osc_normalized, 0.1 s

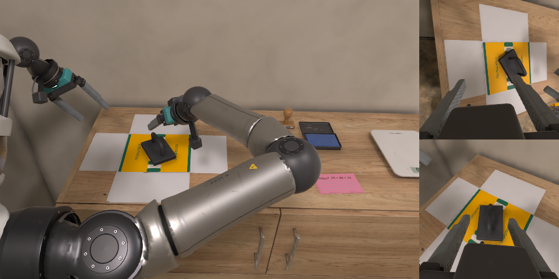R 494 -180 945, 57 44 -69, 50 -86 -14, 65. L 524 27 963, 23 -44 -87, 2 -89 46, 80. Camera -225 -306 1484, 77 0 -64, 1 -100 2

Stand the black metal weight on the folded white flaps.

[-0.005, -0.002, 0.014, 0.000, 0.000, 0.000, -1.00, 0.000, 0.000, 0.000, 0.000, 0.000, 0.000, -0.99]
